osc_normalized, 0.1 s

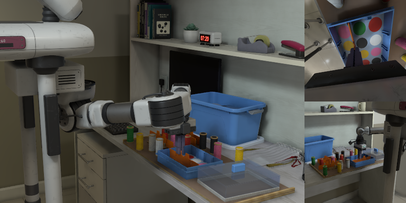R 628 -37 68, 1 0 -100, 100 0 1, 2. Base. Camera -170 -1272 579, 47 86 -22, 88 -48 1

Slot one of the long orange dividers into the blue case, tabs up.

[0.000, -0.003, -0.014, 0.000, 0.000, 0.000, 0.93, 0.000, 0.000, 0.000]
